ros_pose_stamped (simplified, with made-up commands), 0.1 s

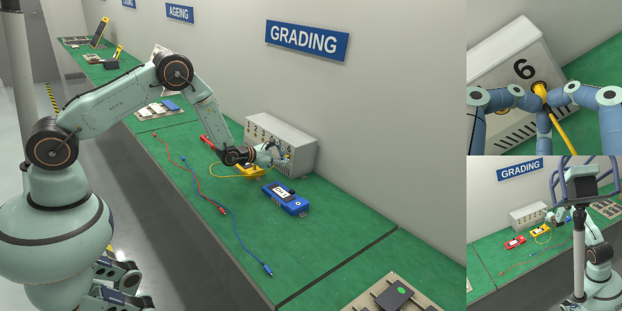R 701 -136 92, 94 -17 -28, -33 -49 -81, 8, tips 0 -11 126, 12 5 131, -11 7 129. Base. Camera -27 -858 686, 48 72 -50, 84 -55 2
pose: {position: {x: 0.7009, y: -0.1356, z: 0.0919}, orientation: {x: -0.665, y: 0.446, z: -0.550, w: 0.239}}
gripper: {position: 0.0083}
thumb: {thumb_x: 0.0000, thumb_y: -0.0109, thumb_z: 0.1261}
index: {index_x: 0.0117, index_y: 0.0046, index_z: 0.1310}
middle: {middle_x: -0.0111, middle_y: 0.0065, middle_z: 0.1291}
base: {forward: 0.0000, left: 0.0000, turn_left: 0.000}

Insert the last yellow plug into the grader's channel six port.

pose: {position: {x: 0.7157, y: -0.1364, z: 0.0910}, orientation: {x: -0.664, y: 0.444, z: -0.551, w: 0.240}}
gripper: {position: 0.0000}
thumb: {thumb_x: 0.0000, thumb_y: -0.0056, thumb_z: 0.1253}
index: {index_x: -0.0051, index_y: -0.0026, index_z: 0.1190}
middle: {middle_x: 0.0048, middle_y: -0.0027, middle_z: 0.1192}
base: {forward: 0.0000, left: 0.0001, turn_left: 0.000}
